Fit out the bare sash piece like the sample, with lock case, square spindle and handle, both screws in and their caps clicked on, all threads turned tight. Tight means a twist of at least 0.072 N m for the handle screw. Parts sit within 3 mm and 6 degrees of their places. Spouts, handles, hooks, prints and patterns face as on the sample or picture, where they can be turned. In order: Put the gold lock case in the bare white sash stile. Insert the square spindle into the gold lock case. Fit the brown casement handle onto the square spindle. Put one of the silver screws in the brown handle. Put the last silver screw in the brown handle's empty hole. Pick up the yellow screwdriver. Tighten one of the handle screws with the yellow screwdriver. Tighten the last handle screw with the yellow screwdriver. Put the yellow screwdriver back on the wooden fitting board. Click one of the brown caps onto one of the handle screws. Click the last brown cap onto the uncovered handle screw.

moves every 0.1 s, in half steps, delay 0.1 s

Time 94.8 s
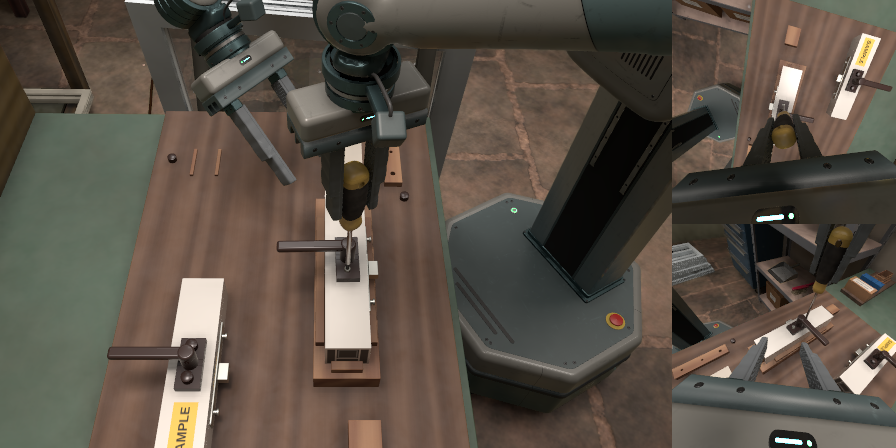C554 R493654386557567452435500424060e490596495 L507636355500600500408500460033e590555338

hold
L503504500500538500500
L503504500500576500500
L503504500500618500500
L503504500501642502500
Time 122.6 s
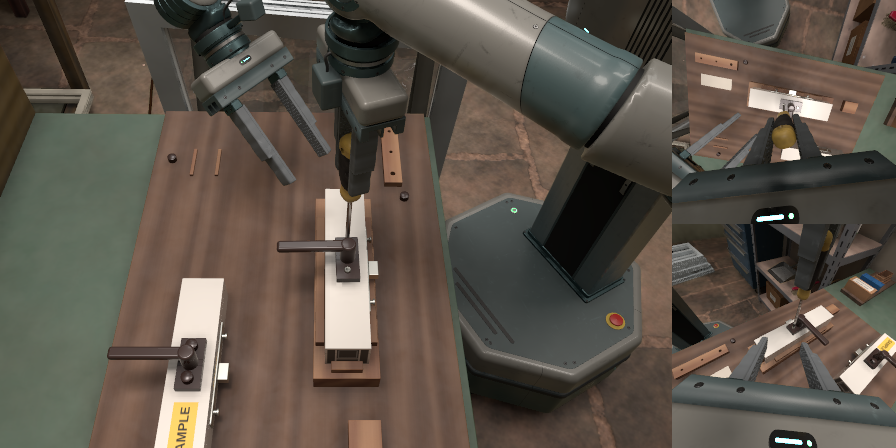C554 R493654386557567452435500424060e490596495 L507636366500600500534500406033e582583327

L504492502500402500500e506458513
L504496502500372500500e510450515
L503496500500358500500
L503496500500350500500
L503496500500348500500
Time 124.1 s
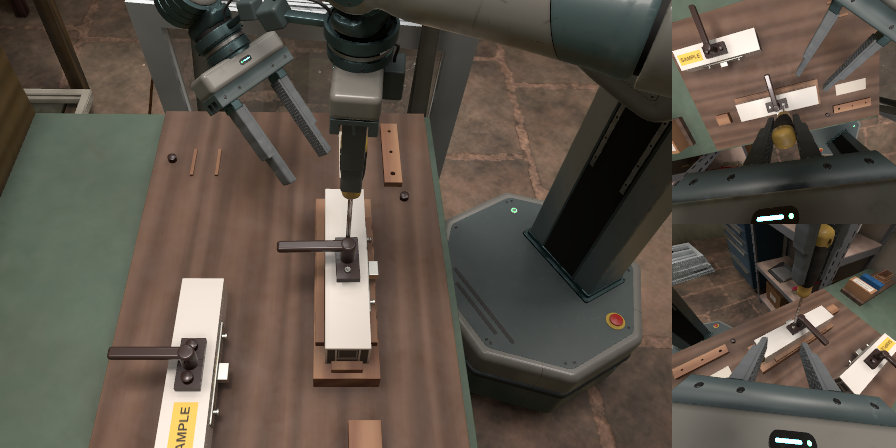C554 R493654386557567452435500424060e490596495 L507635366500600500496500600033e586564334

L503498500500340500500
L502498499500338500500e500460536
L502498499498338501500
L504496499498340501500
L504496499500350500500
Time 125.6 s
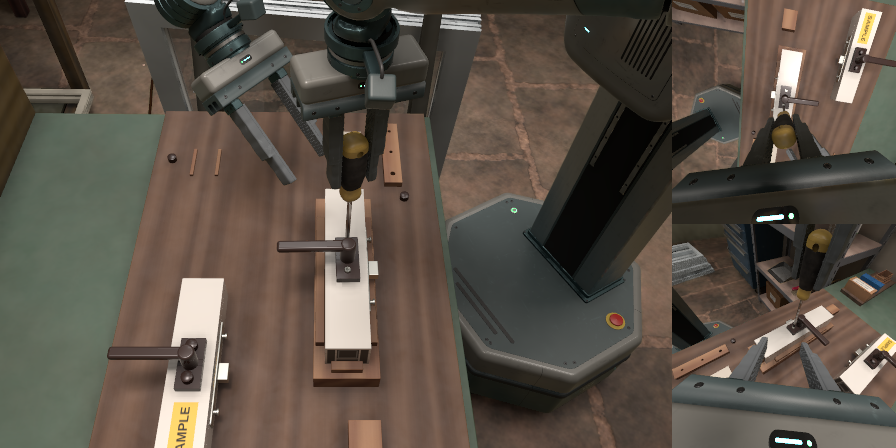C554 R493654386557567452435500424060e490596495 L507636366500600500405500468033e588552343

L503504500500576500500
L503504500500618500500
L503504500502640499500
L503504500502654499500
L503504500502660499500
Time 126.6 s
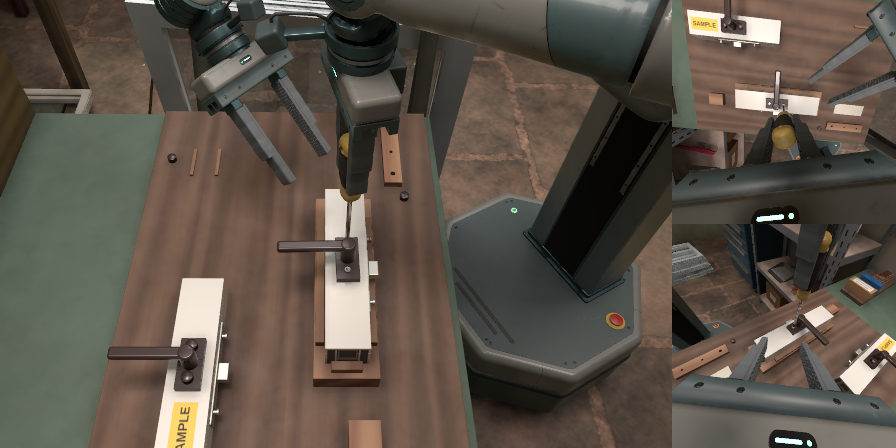C554 R493654386557567452435500424060e490596495 L507636366500600500484500599033e586566333

L503504500500658500500
L503504500502658499500
L504504499502656499500e489540486
L504504499502656499500
L504504499502656499500
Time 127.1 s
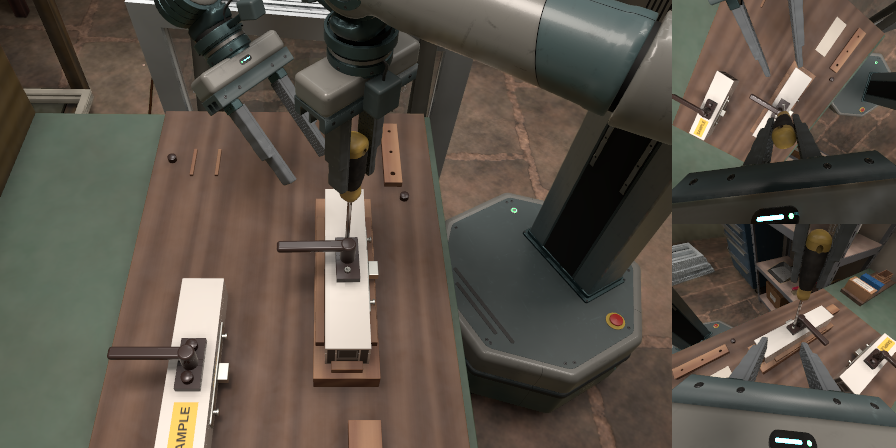C554 R493654386557567452435500424060e490596495 L507636366500600499580501560033e584573330

L504504499502656499500
L504502499502656499500e489534493
L503502500502656499500
L503502500502656499500
L503502500500650500500
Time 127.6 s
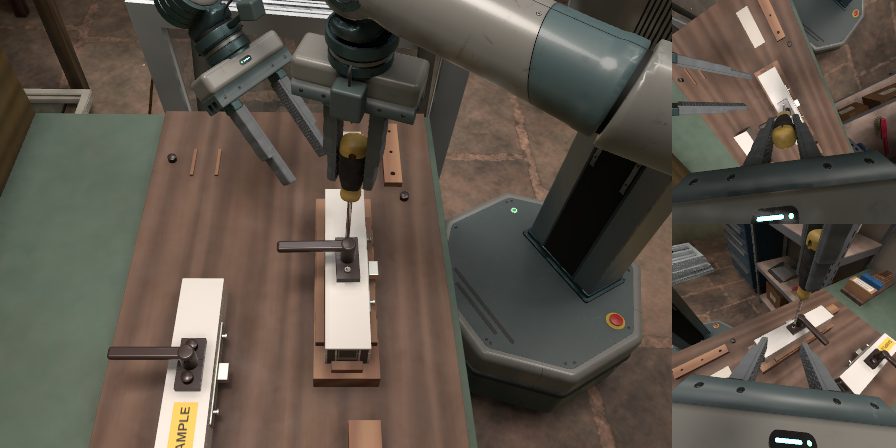C554 R493654386557567452435500424060e490596495 L507636366500600500591500459033e583578328

L503502500500642500500e490526497
L503498500500614500500
L503490500500572500500
L503486500500516500500
L503486500500458500500
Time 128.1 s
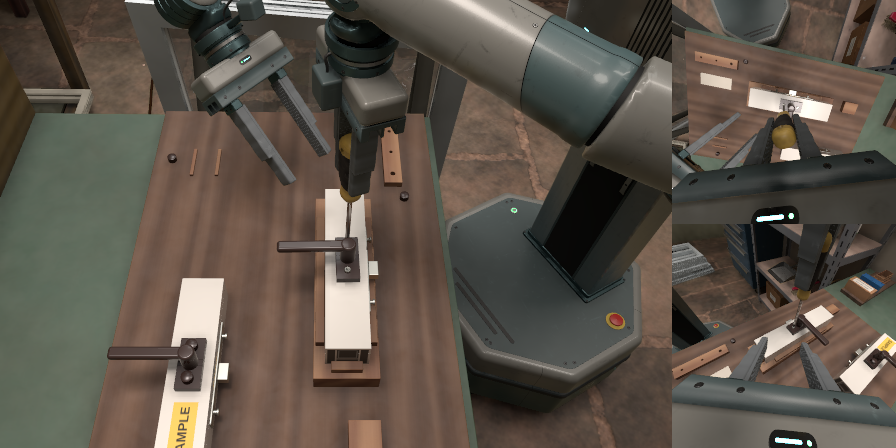C554 R493654386557567452435500424060e490596495 L507636366500600500534500406033e582582327

L504490502500410500500e504466512
L504496502500376500500e508456514
L503496500500358500500
L503496500501350502500
L503496500501348502500e503470513
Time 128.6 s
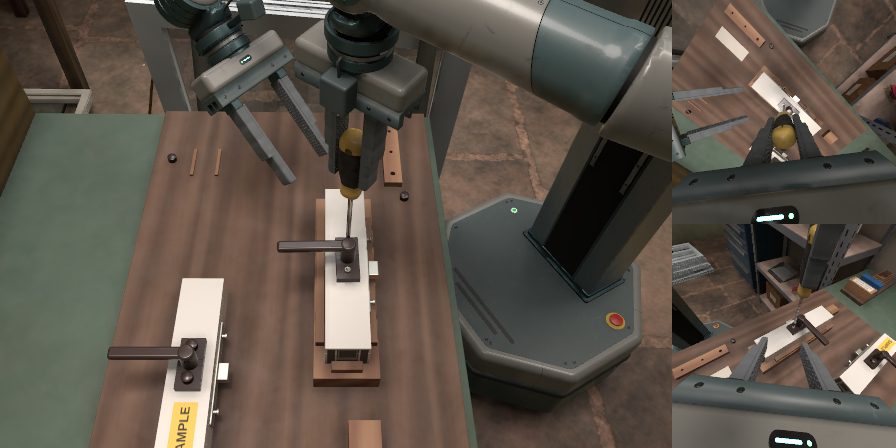C554 R493654386557567452435500424060e490596495 L507635366500600500586500449033e583576329

L503496500501348502500
L504496502500350500500
L504496502500354500500
L503498500500358500500
L503498500500356500500
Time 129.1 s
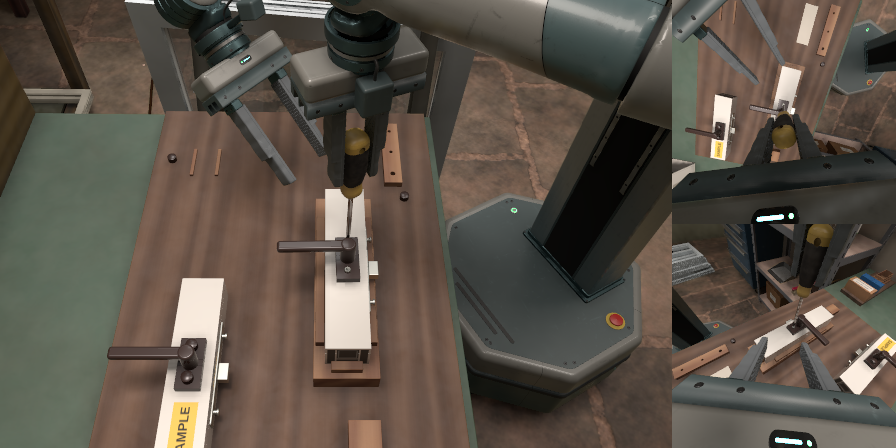C554 R493654386557567452435500424060e490596495 L507635367500600500587500549033e585570331

L503498500501350502500
L503498500500344500500
L503496500500342500500
L501496502500340500500e500464528
L500496500498340501500
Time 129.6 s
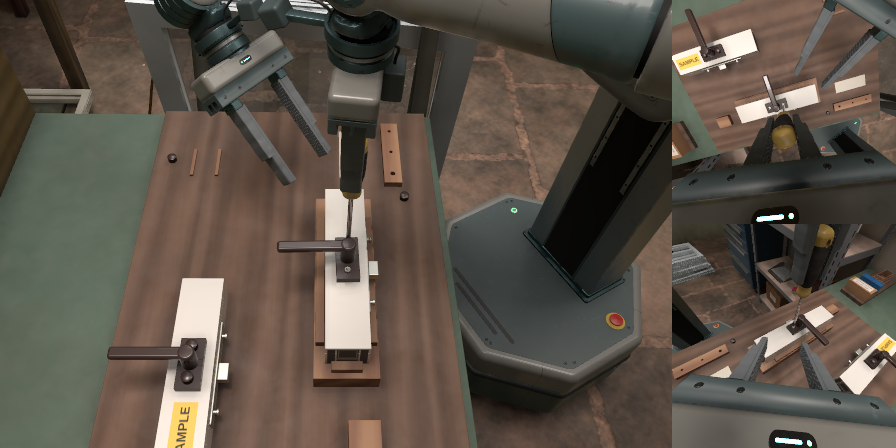C554 R493654386557567452435500424060e490596495 L507635366500600500500500600033e586564333

L502496499498340501500
L502496499498340501500
L503498500500338500500e499462537
L503498500500340500500
L503496500500348500500
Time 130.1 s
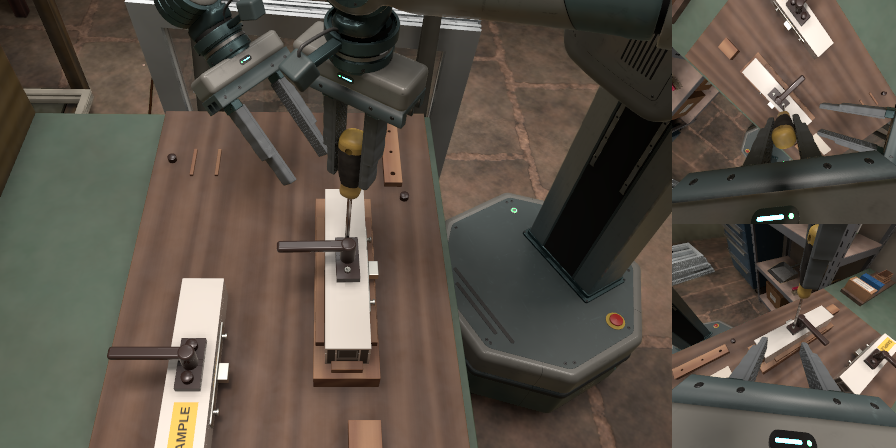C554 R493654386557567452435500424060e490596495 L507635367500600500410500544033e588556339

L503496500500362500500e496484524
L504504499500400500500e494504505
L503512498500442500500
L503514498e490522487
hold
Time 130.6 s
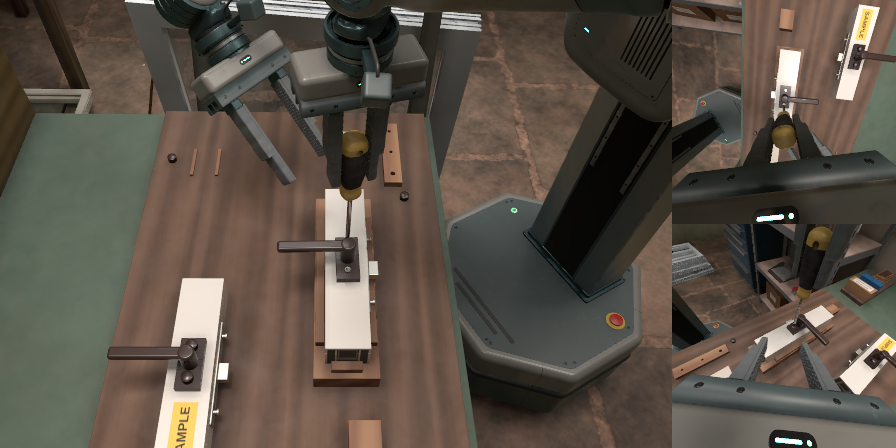C554 R493654386557567452435500424060e490596495 L507636366500600500405500470033e588552343

L503504500
hold
hold
L503504500500538500500
L503504500500576500500
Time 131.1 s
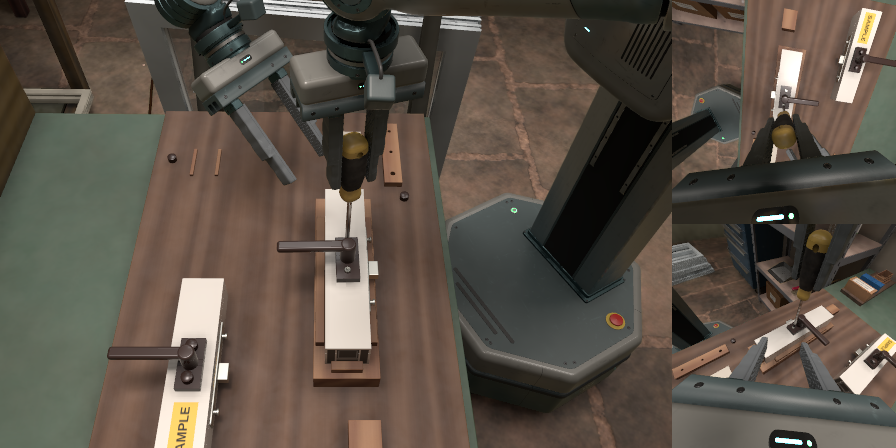C554 R493654386557567452435500424060e490596495 L507636366500600500405500469033e588553342

L503504500500616500500
L503504500502640499500
L503504500502656499500
L503504500502662499500e491550469
L504504499503662500500
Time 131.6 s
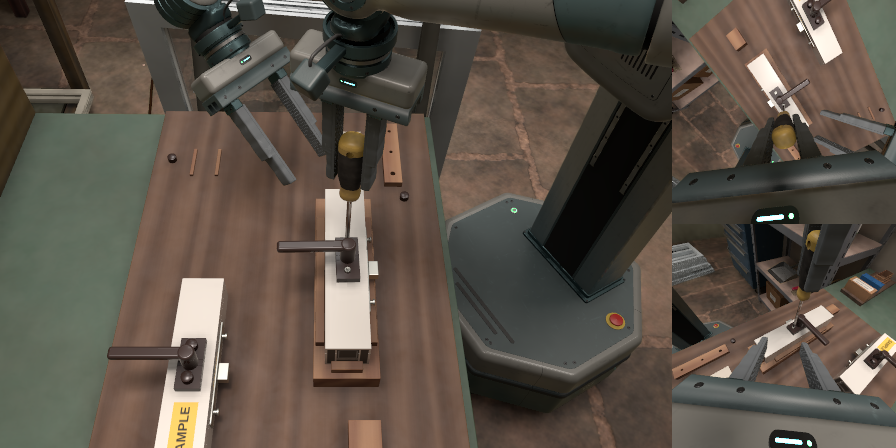C554 R493654386557567452435500424060e490596495 L507636367500600499413501550033e587559338

L504504499503662500500
L504504499502664499500
L503504500502664499500
L503504500502662499500e488546482
L504504499502658499500
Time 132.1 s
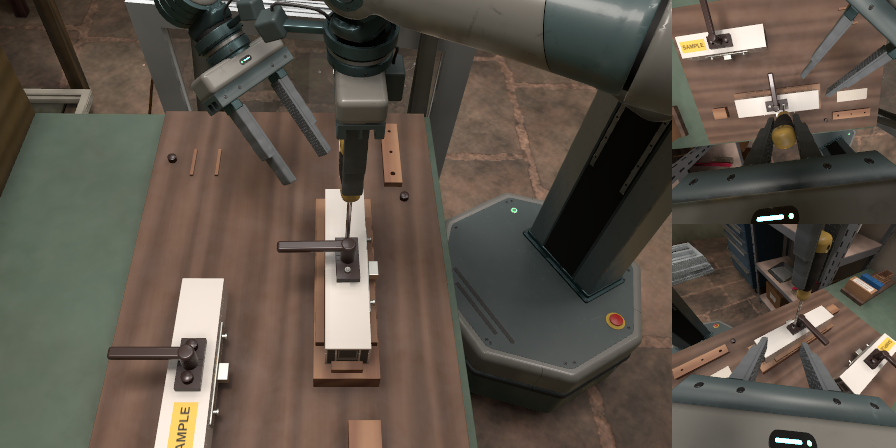C554 R493654386557567452435500424060e490596495 L507636367500600499507501600033e585567332

L504504499502656499500
L504504499502654499500
L504504499502630499500e491530492
L504504499502600499500
L503504500502574499500
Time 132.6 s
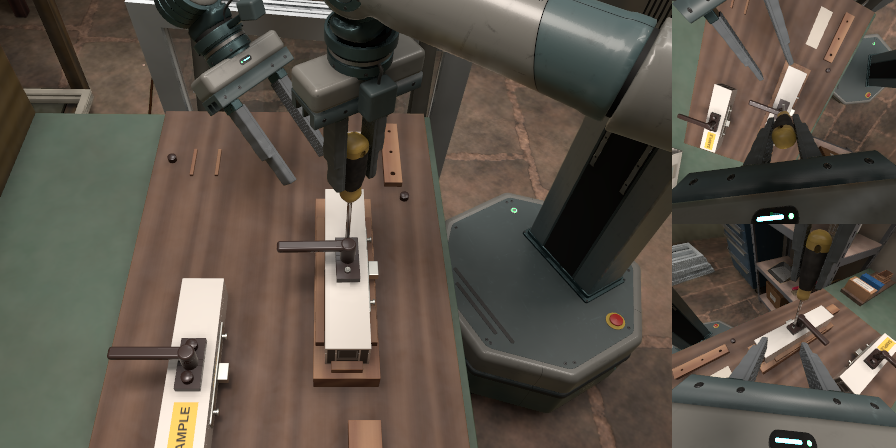C554 R493654386557567452435500424060e490596495 L507636366500600500588500547033e584574329

L503504500500560500500
L503504500500556500500
L503502500502554499500
L503502500502574499500
L503502500502604499500
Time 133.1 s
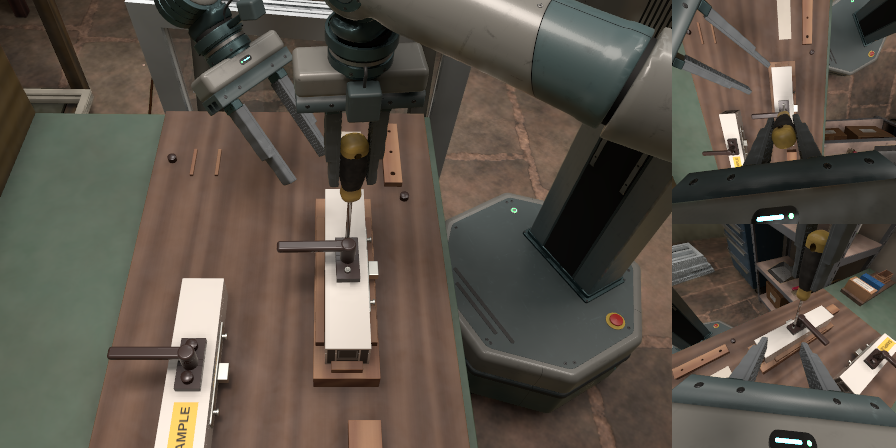C554 R493654386557567452435500424060e490596495 L507636366500600500600500507033e583576329

L503502500500632500500
L503502500500646500500e491530495
L503502500500648500500
L503502500502642499500
L503500500502618499500
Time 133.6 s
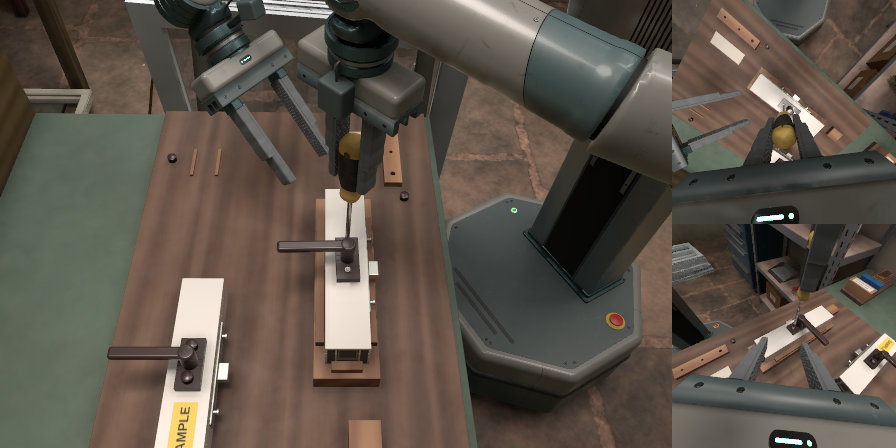C554 R493654386557567452435500424060e490596495 L507636366500600499568500427033e582580328

L503492500502576499500
L503486500500522500500
L504486502500464500500
L504488502500416500500e504466512
L504494502500380500500e511452514
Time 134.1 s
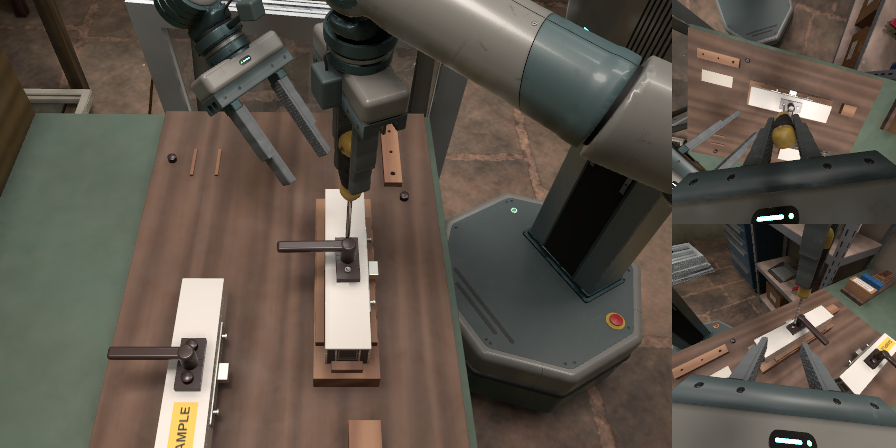C554 R493654386557567452435500424060e490596495 L507635366500600500545500411033e582582327

L503496500500360500500
L503496500500352500500
L503496500500348500500e507468512
L503498500501348502500
L503498500500348503500
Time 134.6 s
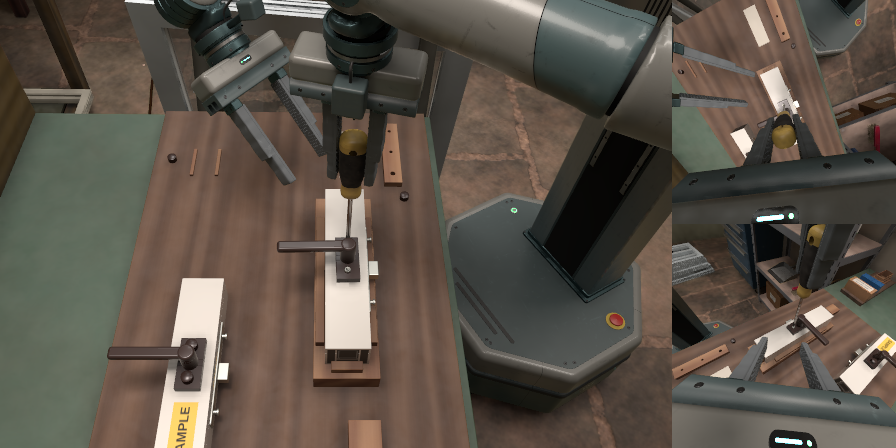C554 R493654386557567452435500424060e490596495 L507635366501600500599499487033e584574330

L504498502500354500500
L503496500500358500500
L503496500500358500500
L503496500500350500500
L503498500500344500500
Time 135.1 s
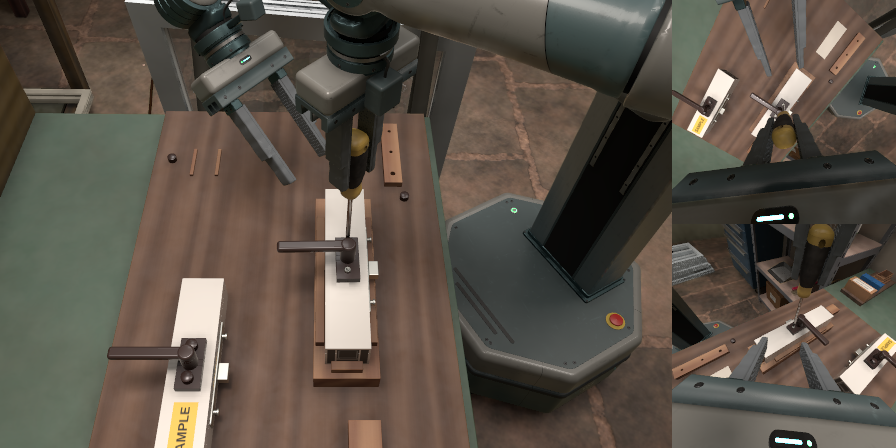C554 R493654386557567452435500424060e490596495 L507635366500600500563500577033e585568332

L503498500500340500500
L501496502498340501500
L501496502498340501500e501464530
L503496500500340500500
L502496499500340500500
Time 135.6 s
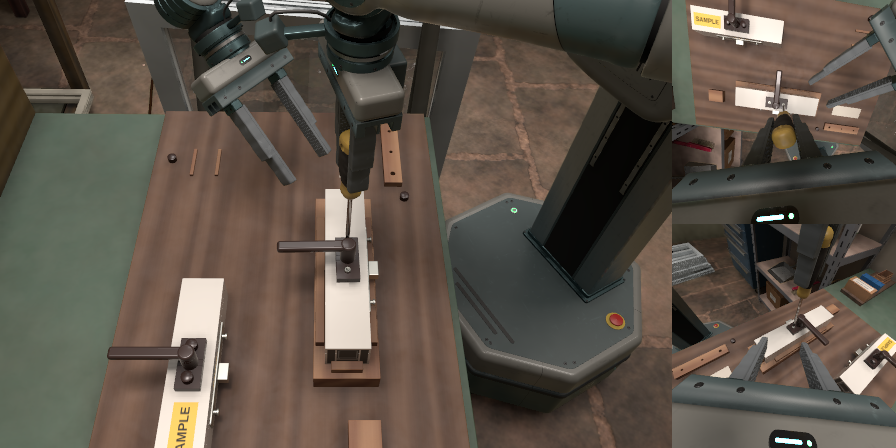C554 R493654386557567452435500424060e490596495 L507635367500600500459500591033e587561335

L502498499500340500500e499462537
L502498499500340500500
L503496500500346500500
L503496500500358500500e497480525
L504502499500396500500e493500508
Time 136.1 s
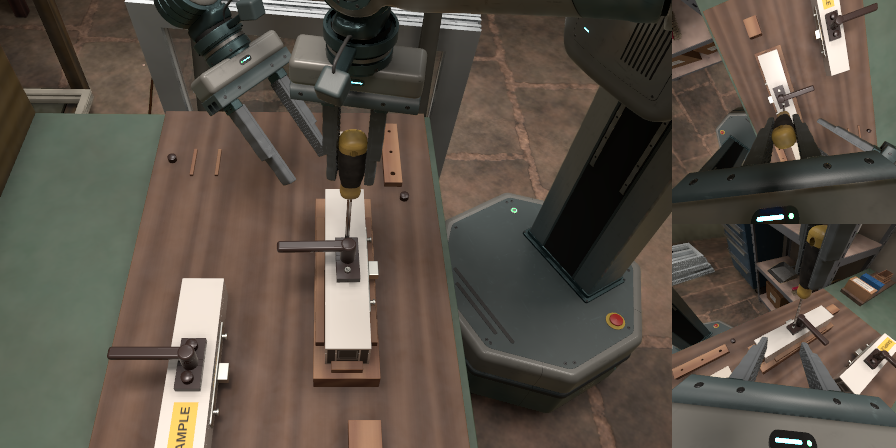C554 R493654386557567452435500424060e490596495 L507635367500600500400500505033e588553342

L504512499500438500500e489518493
L504514499e488522489
L503510500
hold
L503504500
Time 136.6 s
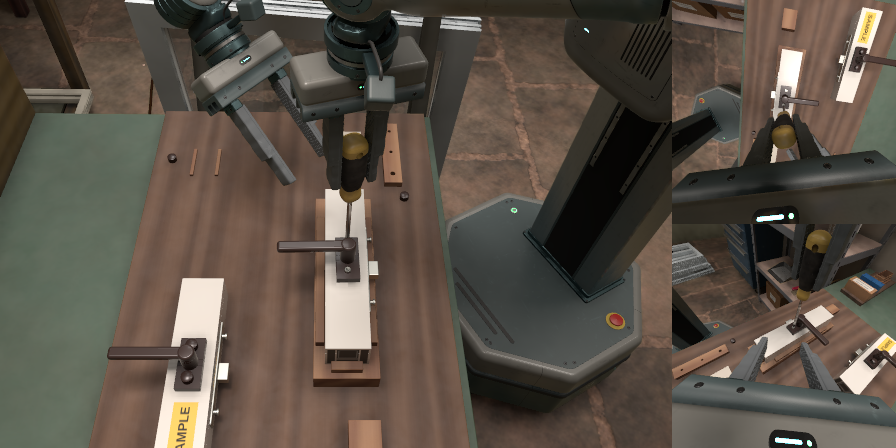C554 R493654386557567452435500424060e490596495 L507636366500600500405500468033e588553343

hold
hold
L503504500500538500500
L503504500500576500500
L503504500500618500500
L503504500502640499500
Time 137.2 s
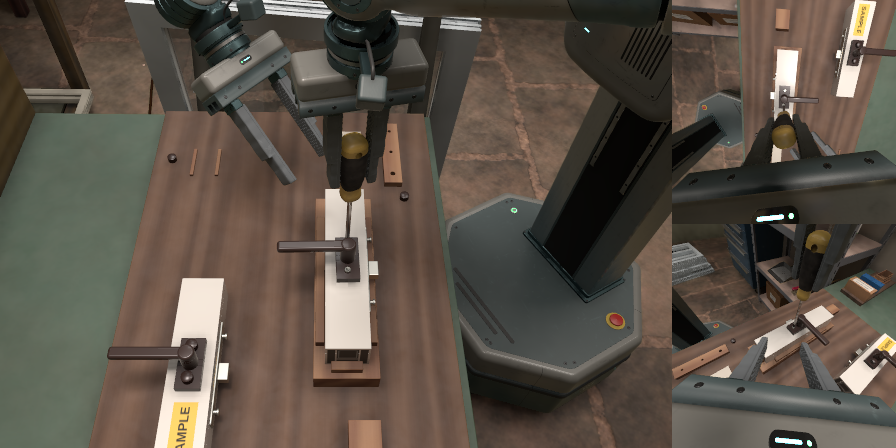C554 R493654386557567452435500424060e490596495 L507636367500600499401500483033e588554341

L503504500502654499500
L503504500502660499500
L503504500503662500500e489548470
L503504500503664500500
L504504499503664500500
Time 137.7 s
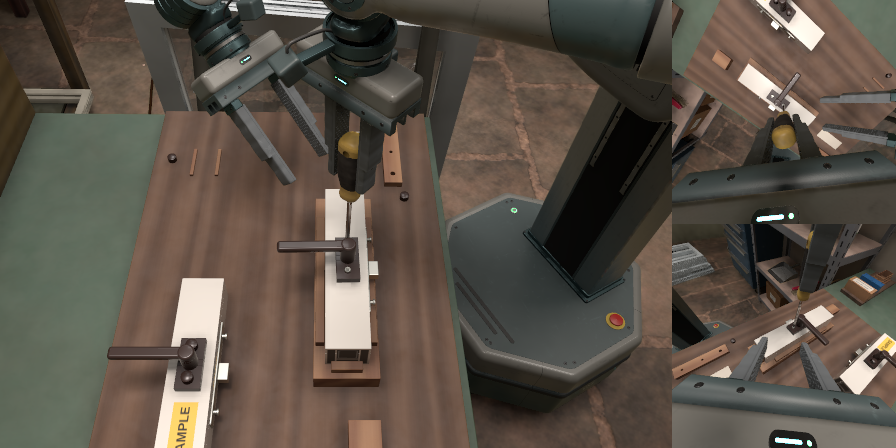C554 R493654386557567452435500424060e490596495 L507636367500600499434501575033e586562335

L503504500502664499500
L503504500502662499500
L503504500502658499500e490542485
L504504499503656500500
L504504499503656500500
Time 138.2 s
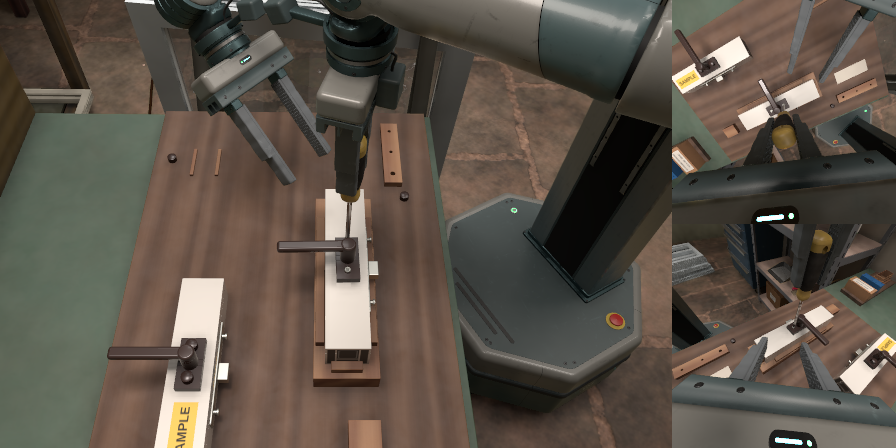C554 R493654386557567452435500424060e490596495 L507636367500600499538501592033e584570331

L504504499502656499500
L503504500502656499500
L503504500502656499500e488538492
L503502500502656499500
L503502500502656499500
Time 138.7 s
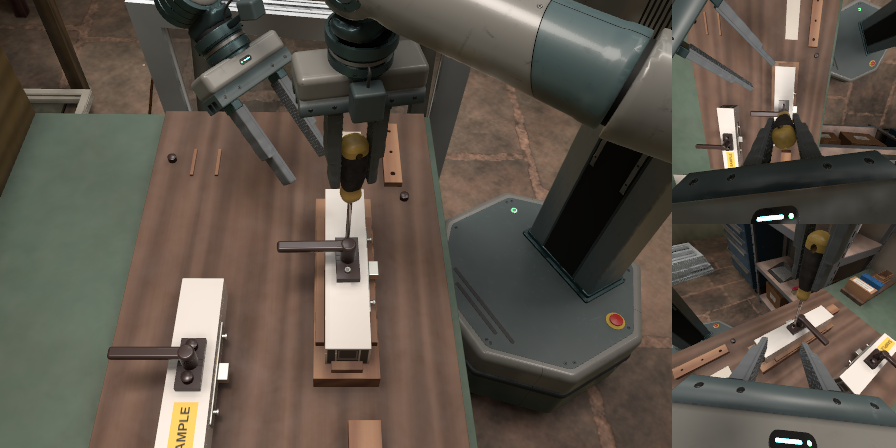C554 R493654386557567452435500424060e490596495 L507636366500600499599500511033e583577329

L503502500502656499500e489532496
L503502500502650499500
L503502500502642499500
L503502500500614500500
L503498500500572500500
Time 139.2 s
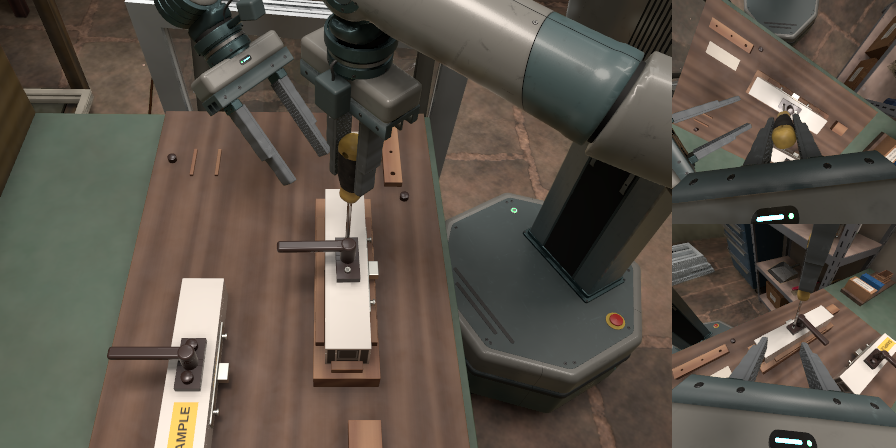C554 R493654386557567452435500424060e490596495 L507636366500600500559500420033e582582327

L503496500
L503492500
L503490500
L504488502
L504488502500482500500
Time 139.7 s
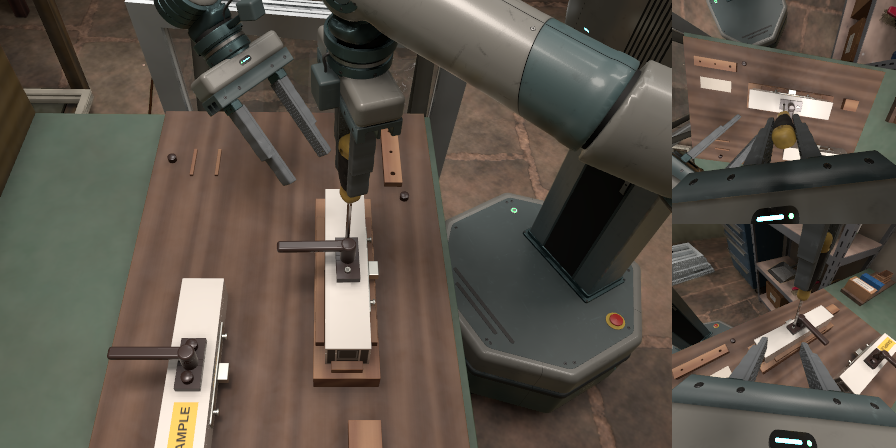C554 R493654386557567452435500424060e490596495 L507636366500600500532500405033e582583327

L503492500500446500500
L503496500500406500500e506464511
L503498500500376500500e511450514
L504496502500360500500
L504496502501352502500
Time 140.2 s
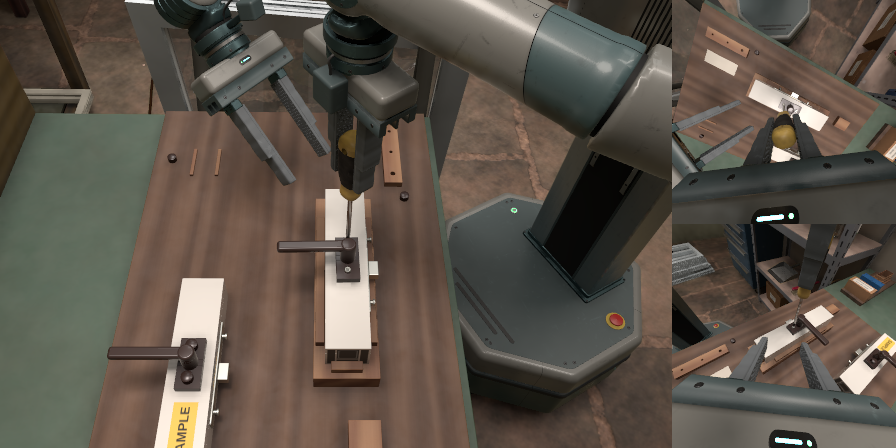C554 R493654386557567452435500424060e490596495 L507635366500600500567500426033e583578328

L503496500501348502500
L502498499500346500500e507472512
L503496500500348500500
L503496500500354500500
L504496502500360500500e500484510
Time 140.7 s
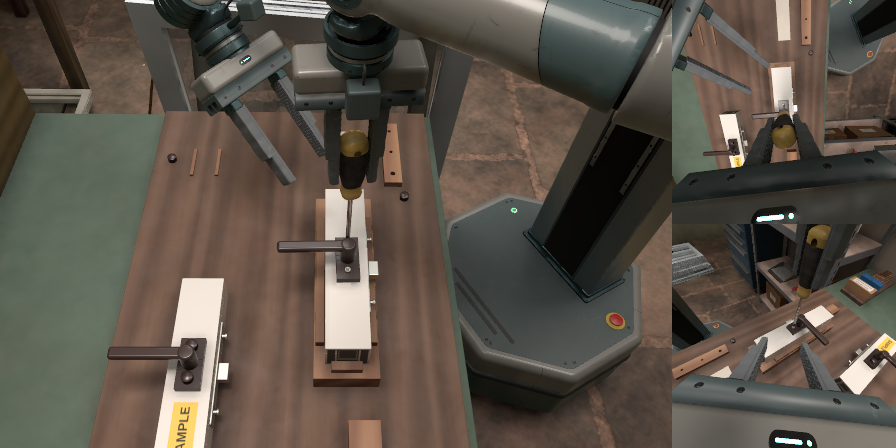C554 R493654386557567452435500424060e490596495 L507635366500600500598500521033e585571331

L503498500500358500500
L503498500500350500500
L503498500498344501500
L503496500498340501500e503466523
L501496502498340501500
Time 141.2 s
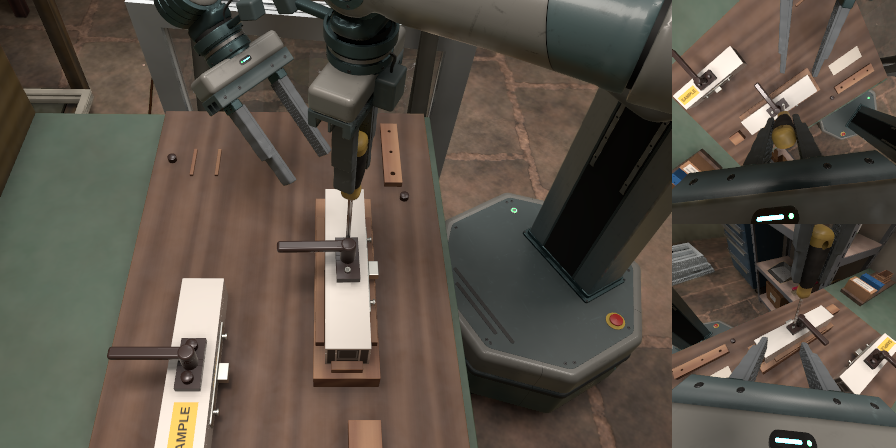C554 R493654386557567452435500424060e490596495 L507635366500600500533500594033e586566333

L501496502500340500500
L503496500500340500500e501464530
L502496499500338500500
L502498499500338500500
L503498500500340500500e501460540
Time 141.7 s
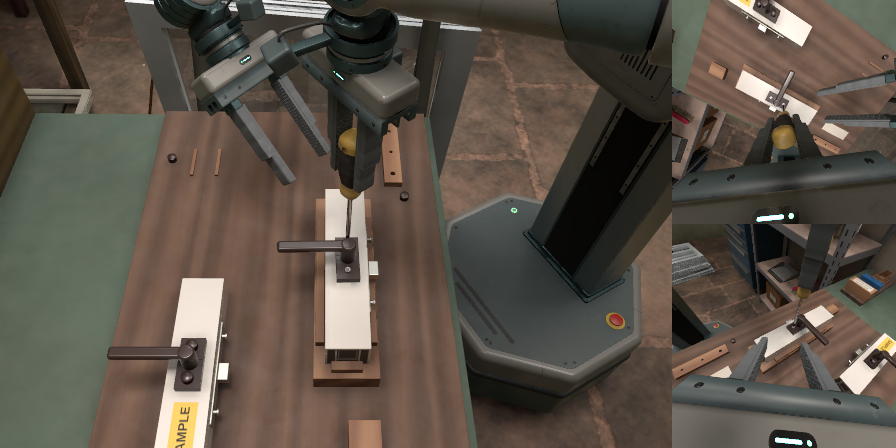C554 R493654386557567452435500424060e490596495 L507635367500600500430500571033e587558338

L503498500498348501500
L503496500498362501500e497480525
L503502500498400501500e493504503
L503512498500442500500
L503514498
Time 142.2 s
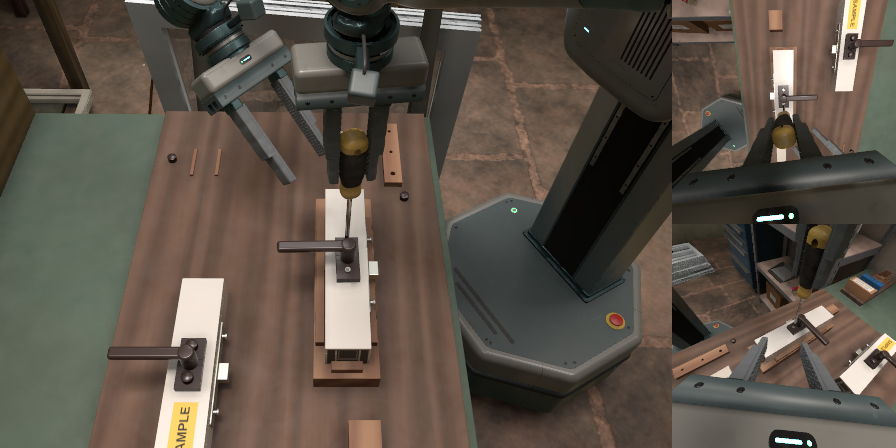C554 R493654386557567452435500424060e490596495 L507635367500600499402500479033e588551344

L503510498
hold
hold
hold
hold
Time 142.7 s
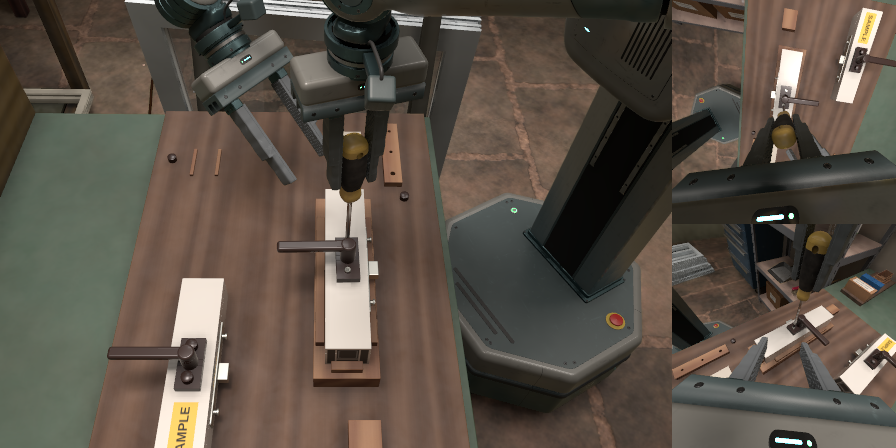C554 R493654386557567452435500424060e490596495 L507636366500600500405500468033e588552343

L503504500502538499500
L503504500500576500500
L503504500500618500500
L503504500502640499500
L503504500502654499500
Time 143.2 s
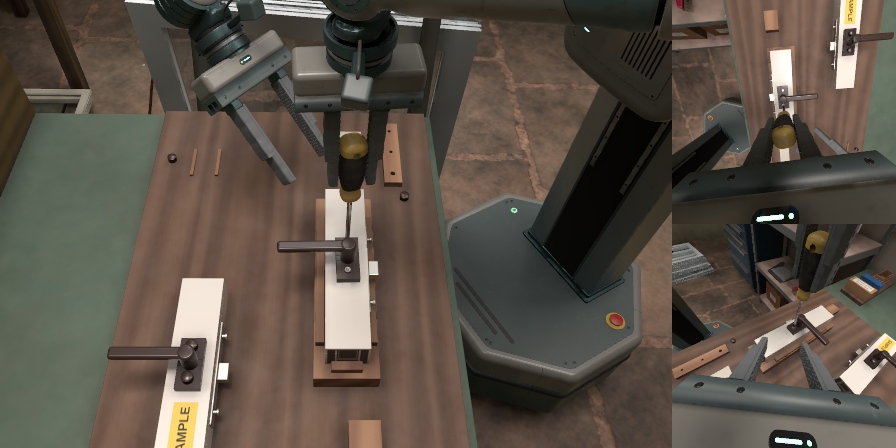C554 R493654386557567452435500424060e490596495 L507636367500600499400500499033e587555340

L503504500503660500500
L504504499503662500500
L504504499503664500500e490548472
L504504502503664500500
L503504500502664499500
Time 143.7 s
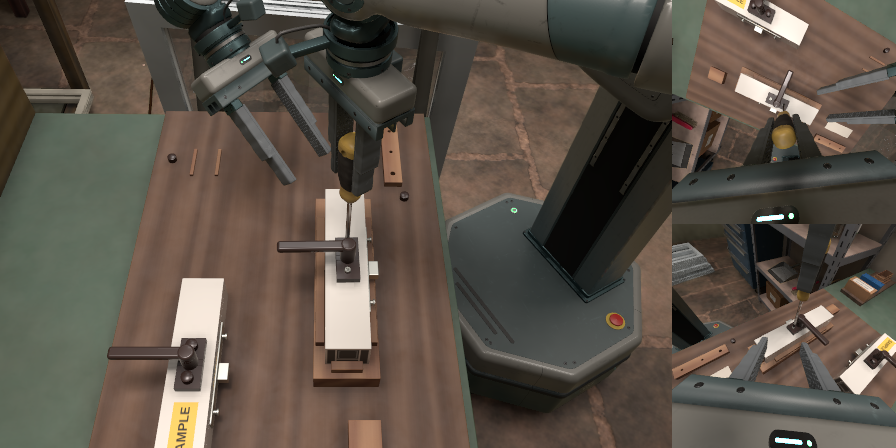C554 R493654386557567452435500424060e490596495 L507637366500600499452501588033e586564334

L504504502500662500500
L503504500502658499500
L504504499503656500500e489544483
L504504499503656500500
L504504499502656499500
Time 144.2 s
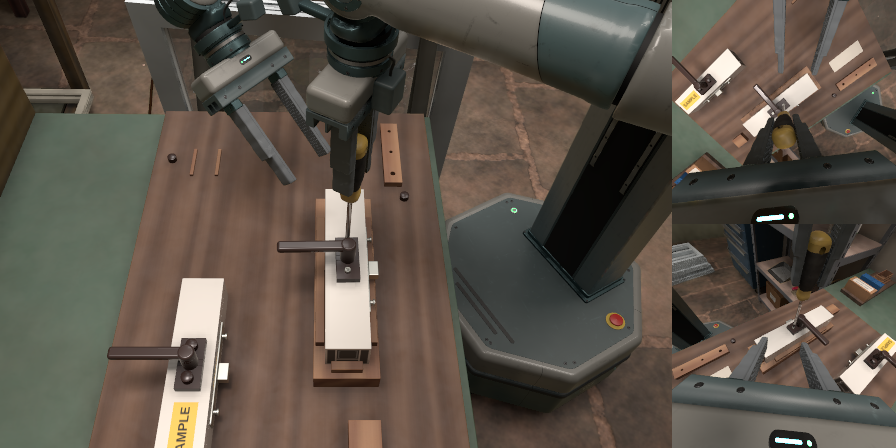C554 R493654386557567452435500424060e490596495 L507637366500600499557501582033e584572330

L503504500502656499500
L503498500500476500500e497498505
hold
hold
hold
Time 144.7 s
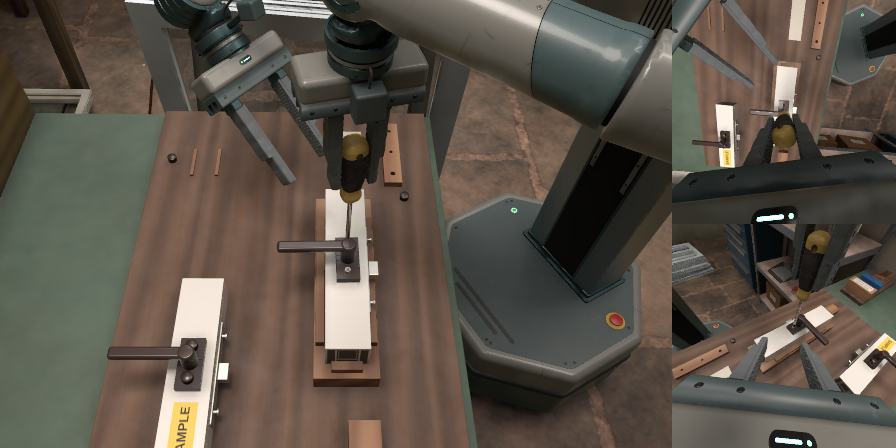C554 R493654386557567452435500424060e490596495 L507637366500600500594500535033e584575329

hold
hold
L503498500500514500500
L503500500500530500500
L503500500500544500500
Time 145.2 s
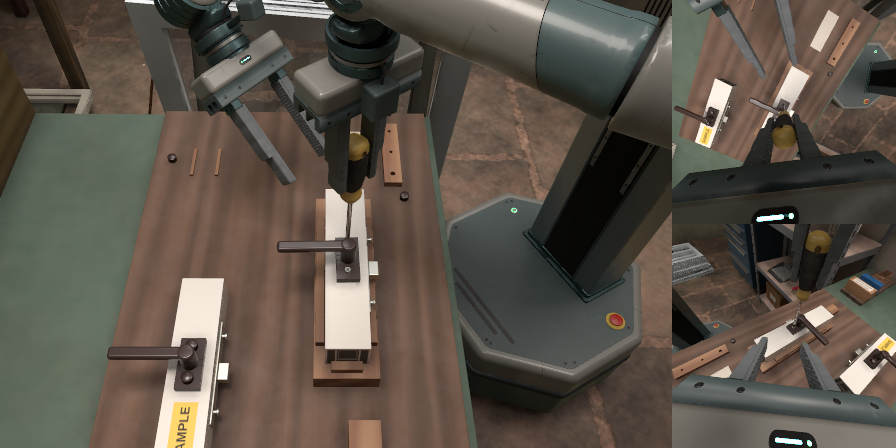C554 R493654386557567452435500424060e490596495 L507637366500600499581501559033e584573329

L503500500500546500500
L503500500500534500500
hold
hold
hold
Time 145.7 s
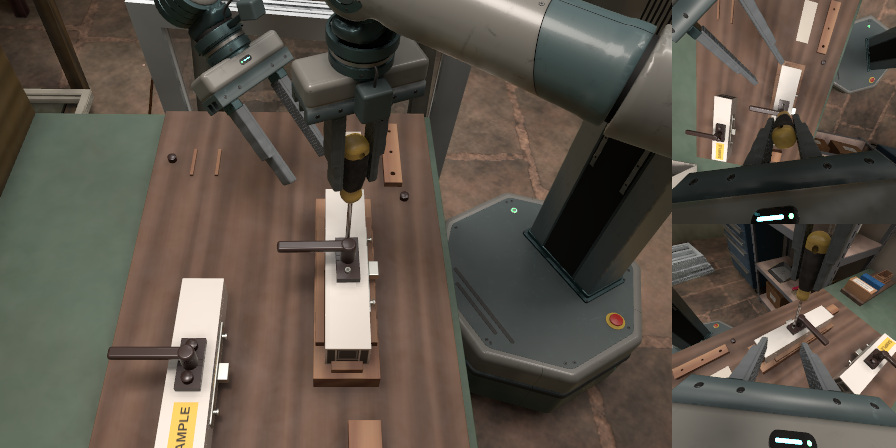C554 R493654386557567452435500424060e490596495 L507637366500600499593501537033e584575329

hold
L503498500500496500500
L503494500500490500500
L501472502501494502500
L501456507506498508500
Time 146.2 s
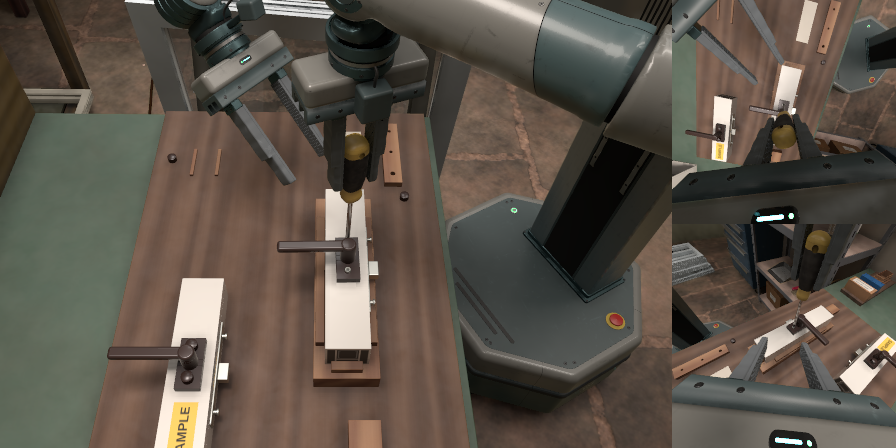C554 R493654386557567452435500424060e490596495 L507637366500600499592501539033e584575329

L496470521524484524500
L490506536544464542500
L485556545563448550500
L480588552571442551500e591618386
L477604554569450542500e573628409
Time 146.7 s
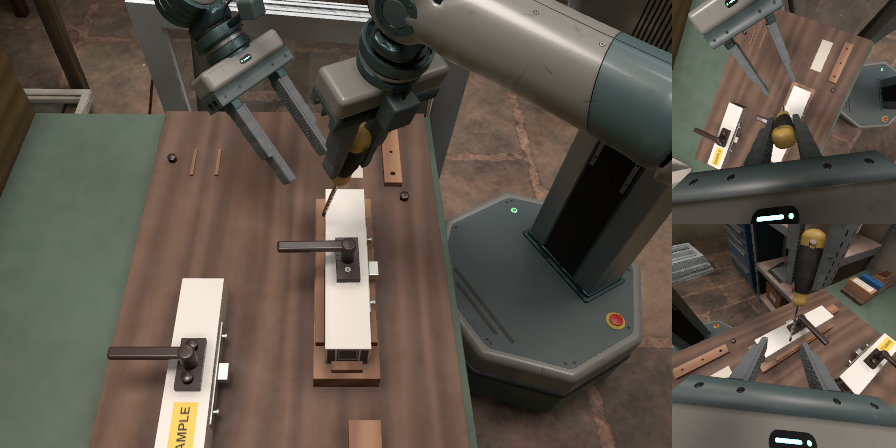C554 R493654386557567452435500424060e490596496 L505637372476595519582509557033e593579319

L475600556560460534500e551618436
L472566551542476520500
L469526545524486511500
L467490539
L469474532
